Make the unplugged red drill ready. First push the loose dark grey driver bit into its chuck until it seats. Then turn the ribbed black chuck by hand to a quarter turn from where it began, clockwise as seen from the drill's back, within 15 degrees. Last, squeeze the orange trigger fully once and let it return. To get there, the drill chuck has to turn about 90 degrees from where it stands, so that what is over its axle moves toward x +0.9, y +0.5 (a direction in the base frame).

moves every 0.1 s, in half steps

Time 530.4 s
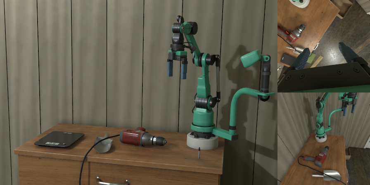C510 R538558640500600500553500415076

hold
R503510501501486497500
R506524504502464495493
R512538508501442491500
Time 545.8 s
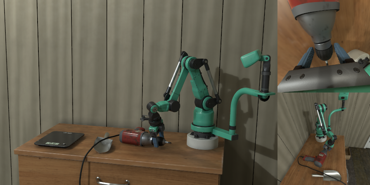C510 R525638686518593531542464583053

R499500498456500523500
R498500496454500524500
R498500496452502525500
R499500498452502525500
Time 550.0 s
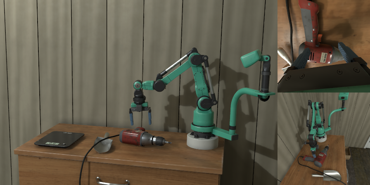C510 R503624711507600499598493482074

R459518546488566518500
R470512532492548512500
R486506517496524506500
R496502506499508503500
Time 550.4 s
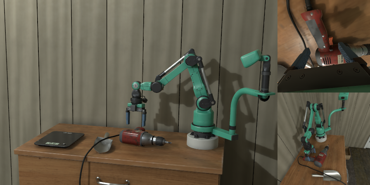C510 R498627717498600493589498454074

hold
hold
R499518498
R498538496
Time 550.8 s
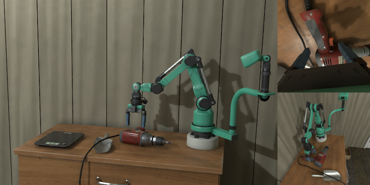C510 R498629717498600493589499454074

R500550496
R501552497
R499542498
R499532498
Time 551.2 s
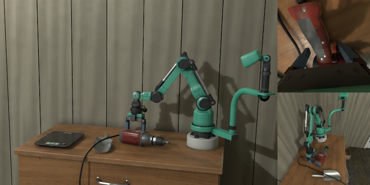C510 R498639717498600493589499454074

R500516500
hold
hold
R502500499500500500460
R500500500500500500460
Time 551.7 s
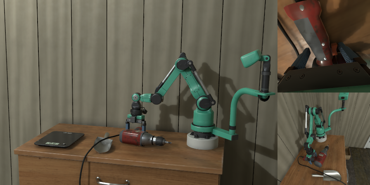C510 R498640717498600493589498454074

R500500500500500500460
R500500500500500500460
R502500499499500498490
R500500500500500500490
R500500500500500500490
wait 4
R500500500500500500522
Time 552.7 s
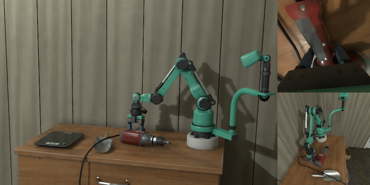C510 R498640717498600493589498454050

hold
hold
hold
hold
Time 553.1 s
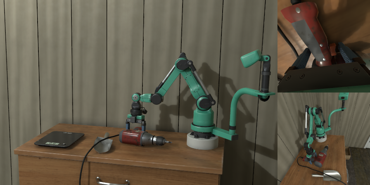C510 R498640717498600493589498454072

hold
R500484500
R501458502
R500430504500500500503
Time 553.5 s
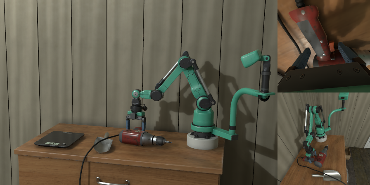C510 R498634717498600493589498454072

R501408506
R503406507500500500504
R502426506
R502452504
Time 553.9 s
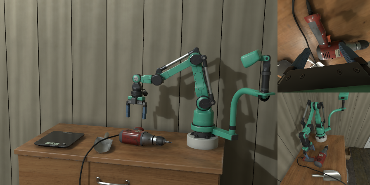C510 R499617718498600493589498454076

hold
R500496500
hold
hold
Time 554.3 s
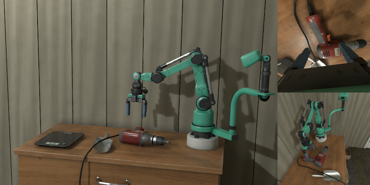C510 R499616718498600493589498454076

hold
hold
hold
hold
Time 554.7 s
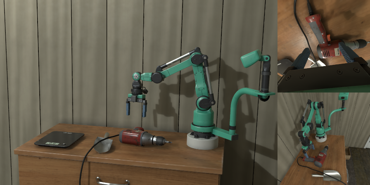C510 R499616718498600493589498454076

done
